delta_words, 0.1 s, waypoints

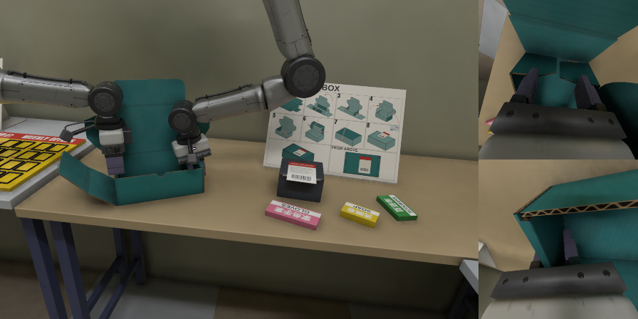R -103 424 821, 19 98 7, -91 21 -36, 20. L -307 371 742, 0 100 0, -36 0 93, 63. Base. Camera 457, 2 42 91, 100 -5 0

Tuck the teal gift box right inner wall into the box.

R right 3 down 7 tipaway 0 close 4 L left 1 down 7 near 2 tipaway 0 open 2 B500500500
